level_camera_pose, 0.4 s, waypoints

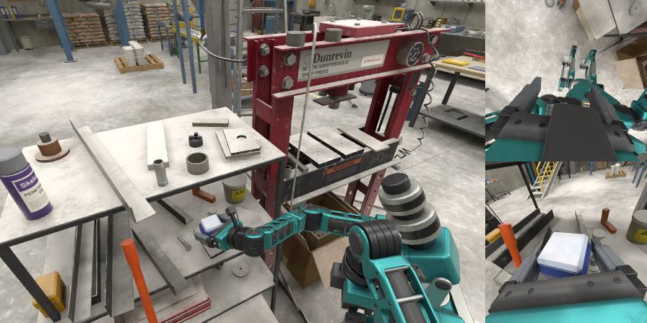R -118 685 624, -71 34 61, 64 -3 76, 92. L 209 550 282, 0 100 0, 30 0 96, 94. Camera 912, 0 56 83, 100 1 0
R471671406429534561564497576092 L552637321500600500530500596094

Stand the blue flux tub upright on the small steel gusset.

R484633411429533562565498576064
